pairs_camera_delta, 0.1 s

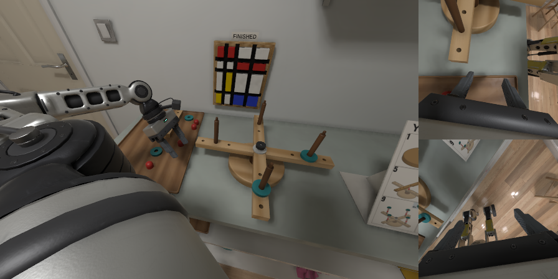R 361 157 126, 0 75 66, 65 50 -57, 110. L -104 27 516, 47 77 44, -35 62 -70, 63. Base. Head 49 41. Camera 470, 0 -75 -66

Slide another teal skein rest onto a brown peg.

R: position x=+0 y=+0 z=+0 | L: position x=-44 y=-9 z=+30 rotation rx=+0.0 ry=-5.3 rz=-4.6 | base forward=+0 left=+0 turn_left=+0.0
